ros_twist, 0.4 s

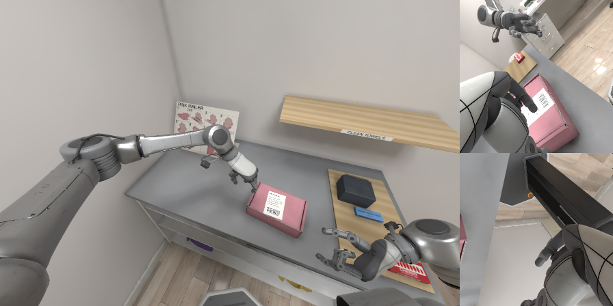R 250 -300 188, 55 82 -13, -67 35 -65, 36, tips 13 14 134, 16 87 135, 7 47 80, -11 43 71. L 481 -109 182, 8 -6 -99, 57 82 0, 40, tips 12 -12 134, 16 -90 135, 7 -47 80, -11 -44 71. Base. Head -7 42. Camera 137 -13 682, 73 -9 -68, -12 -99 0

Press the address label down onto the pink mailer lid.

finished: true
